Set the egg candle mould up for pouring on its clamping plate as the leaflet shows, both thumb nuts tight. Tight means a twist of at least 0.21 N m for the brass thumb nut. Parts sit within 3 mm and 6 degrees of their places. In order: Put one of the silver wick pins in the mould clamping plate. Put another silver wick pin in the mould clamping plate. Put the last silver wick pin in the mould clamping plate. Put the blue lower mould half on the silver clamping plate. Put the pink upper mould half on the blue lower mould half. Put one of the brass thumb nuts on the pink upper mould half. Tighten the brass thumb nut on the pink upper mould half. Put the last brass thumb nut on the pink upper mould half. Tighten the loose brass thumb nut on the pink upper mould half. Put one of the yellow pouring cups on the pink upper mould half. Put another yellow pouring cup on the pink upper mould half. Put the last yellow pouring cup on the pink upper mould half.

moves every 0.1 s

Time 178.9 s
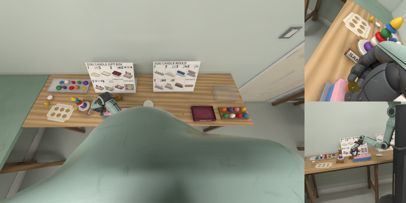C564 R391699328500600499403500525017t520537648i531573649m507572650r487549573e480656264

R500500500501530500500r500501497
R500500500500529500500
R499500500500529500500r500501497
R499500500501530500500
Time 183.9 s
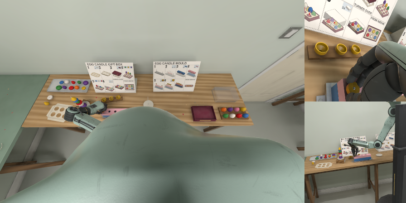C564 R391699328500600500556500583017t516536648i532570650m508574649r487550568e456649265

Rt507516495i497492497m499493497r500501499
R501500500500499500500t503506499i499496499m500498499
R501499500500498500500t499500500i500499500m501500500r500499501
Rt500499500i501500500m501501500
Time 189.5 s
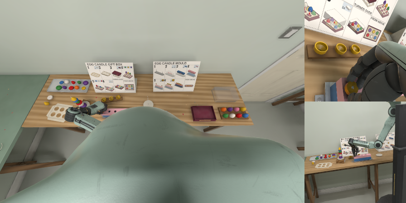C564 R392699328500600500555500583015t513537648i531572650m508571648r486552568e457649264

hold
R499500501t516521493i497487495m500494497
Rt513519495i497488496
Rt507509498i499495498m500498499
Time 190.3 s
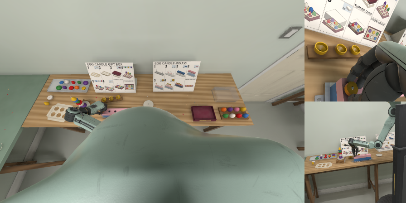C564 R392699328500600500554499584019t512535648i531574650m507572649r486552568e457649264

R499498500499501501500t501500500i500501500m500501500
R499496500t501497500i500504500m500504500
R499494500500501500500t504499500m500503500r500498504
R499491500t505496500i499505500m500506500
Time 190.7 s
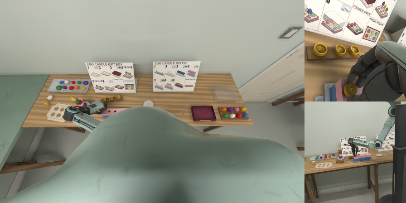C564 R391697328500600500556500583024t514533648i531577650m507575649r486551569e456649265

R500488500t504495501i499506500m500507501r501498507
R500490500t503492501i500508500m501510501r501499506
Rt502490501i500510500m501511501r501499506
Rt502489500i500511499m501511500r500499505
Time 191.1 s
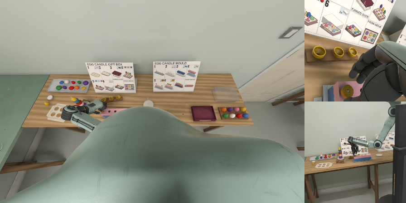C564 R391693328500600500556500583044t518524649i531587650m508587650r487549577e455649265

Rt501493500
Rt501497500i500504500
hold
R501495500
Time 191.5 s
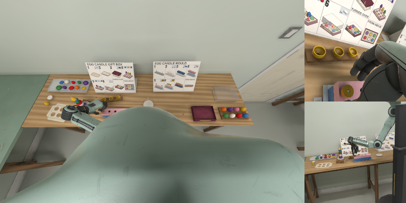C564 R391693328500600500555500583054t519519649i531593650m508592650r487548579e456649265

R502488501501501501500
R506484503502503503500
R511484505504504506500
R516485507506506508500
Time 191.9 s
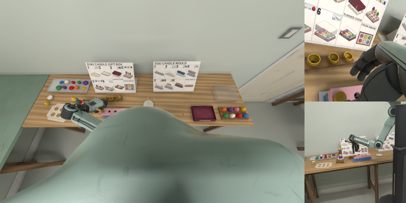C564 R395686330493600505559500580054t519519649i531593650m508592650r487548579e458650264

R520487509507508509500
R523491511508510509500
R525494512509511509500
R527495513509511509500
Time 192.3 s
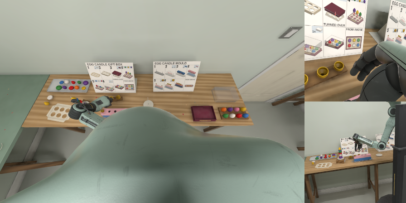C564 R405682335481596519571500570054t519519649i531593650m508592650r487548579e468654261

R528497513509512508500
R529498515509513507500
R531498516508514506500
R531499516508514505500
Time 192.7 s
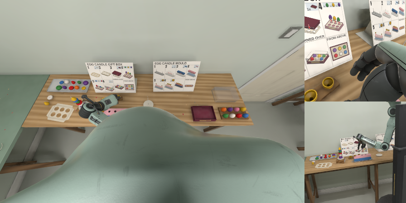C564 R418681343476590535584501555054t519519649i531593650m508592650r487548579e476656259

R532499518508515503500
R534500519507516502500
R534499519506516502500
R533500518505516502500
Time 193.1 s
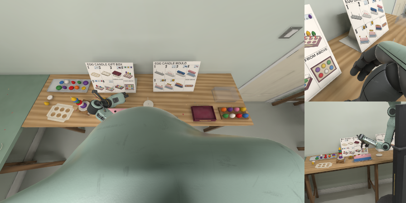C564 R433680352482585549594500533054t519519649i531593650m508592650r487548579e480657259

R532500518505515501500
R528500516505513500500
R523500513504511500500
R517500510503509500500
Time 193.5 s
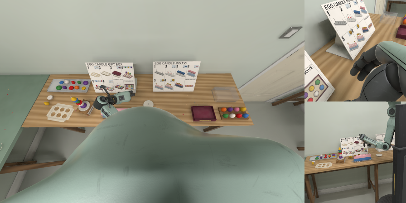C564 R445680359491582557599500515054t519519649i531593650m508592650r487548579e481657260

R512499507502506500500
R507499504501503500500
hold
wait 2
B500500501
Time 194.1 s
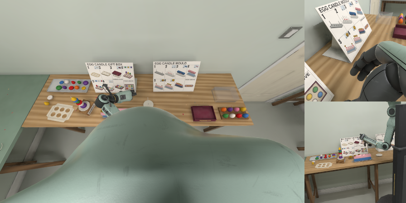C564 R447680360493581558599500511054t519519649i531593650m508592650r487548579e481657261

B500500505
B500500510
B500500515
B500500519
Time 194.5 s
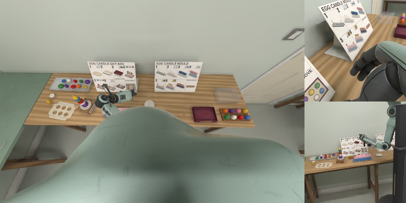C564 R447680360493581558599500511054t519519649i531593650m508592650r487548579e481657261

B500500523
B500500527
R499500500 B500500531
B500500536
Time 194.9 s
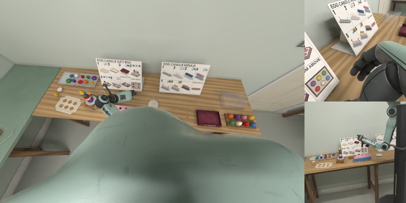C564 R447680360493581558599500511054t519519649i531593650m508592650r487548579e481657261

B500500540
R500500499 B500500543
B500500546
B500500550
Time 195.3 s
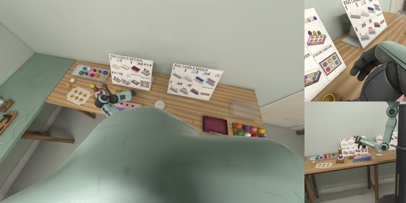C564 R447680360493581558599500511054t519519649i531593650m508592650r487548579e481657261

B500500553
B500500556
R499500500 B500500558
B500500561
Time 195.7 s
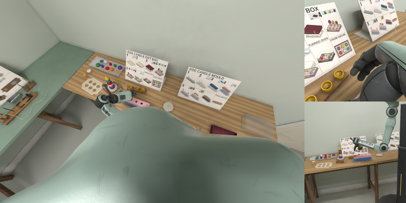C564 R447680360493581558599500511054t519519649i531593650m508592650r487548579e481657261

B500500563
B500500565
B500500566
B500500568
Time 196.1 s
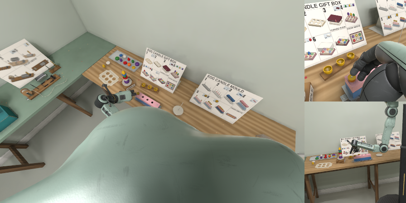C564 R447680360493581558599500511054t519519649i531593650m508592650r487548579e480657261

B500500568
B500500569
B500500570
B500500571
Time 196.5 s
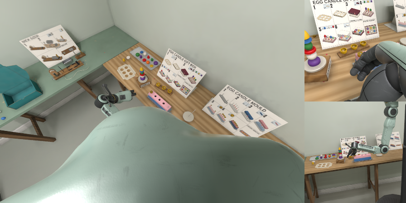C564 R447680360493581558599500511054t519519649i531593650m508592650r487548579e480656261

B500500570
B500500569
B500500568
B500500568
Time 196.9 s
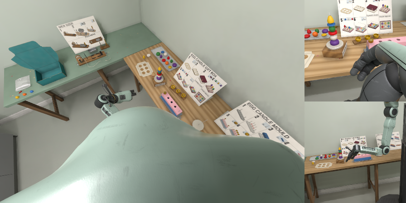C564 R447680360493581558599500511054t519519649i531593650m508592650r487548579e480656261

B500500567
B500500565
B500500563
B500500561
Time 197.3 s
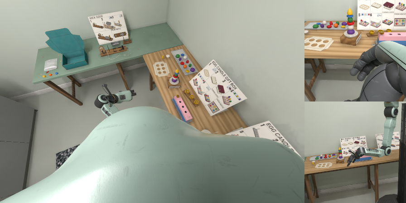C564 R447680360493581558599500511054t519519649i531593650m508592650r487548579e480657261

B500500559
B500500556
B500500553
B500500550
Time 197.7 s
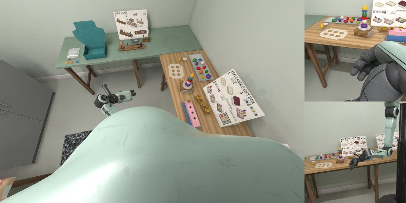C564 R447680360493581558599500511054t519519649i531593650m508592650r487548579e481657261

R501500500 B500500547
B500500544
B500500540
B500500536
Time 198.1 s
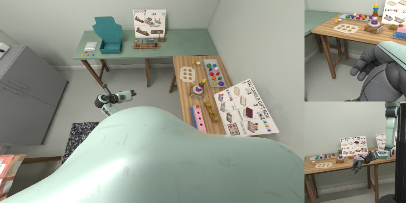C564 R447680360493581558599500511054t519519649i531593650m508592650r487548579e481657261

B500500532
B500500528
B500500523
B500500519
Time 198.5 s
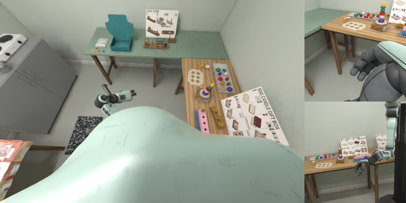C564 R447680360493581558599500511054t519519649i531593650m508592650r487548579e481657261

B500500515
R501500501 B500500510
B500500506
R501500500
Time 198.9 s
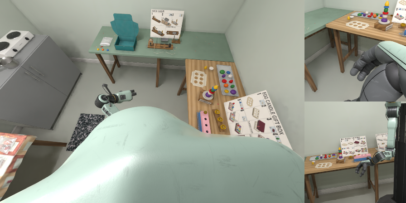C564 R447680360493581558599500511054t519519649i531593650m508592650r487548579e481657261

hold
hold
hold
B502500499
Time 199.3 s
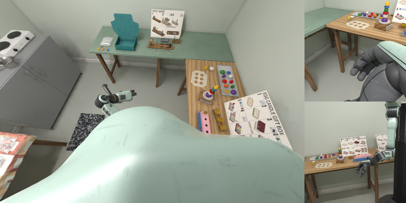C564 R447680360493581558599500511054t519519649i531593650m508592650r487548579e481657261

B505500496
B510500493
B515500489
B520500486
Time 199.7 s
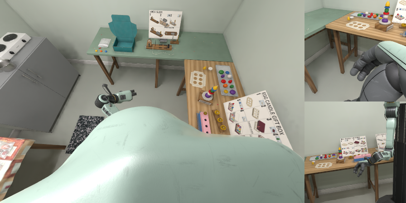C564 R447680360493581558599500511054t519519649i531593650m508592650r487548579e481657260

B524500483
B528499480
B532499477
R501500501 B536499476
